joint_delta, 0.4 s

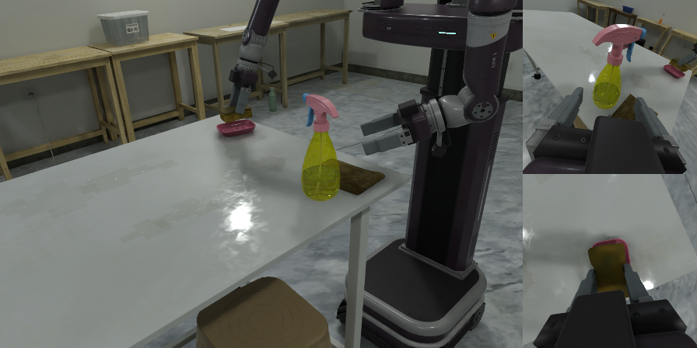R joints 46 34 70 52 59 12 -87, 398 -482 86, 34 -9 -94, -29 -96 -1, 50. L joints 11 61 33 96 -60 -74 -9, 467 81 150, 58 -73 -36, -78 -63 1, 94. Torso joints 853. Camera 1193 587 506, -57 -69 -45, -75 66 -5

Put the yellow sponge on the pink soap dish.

R500530506466506498493499
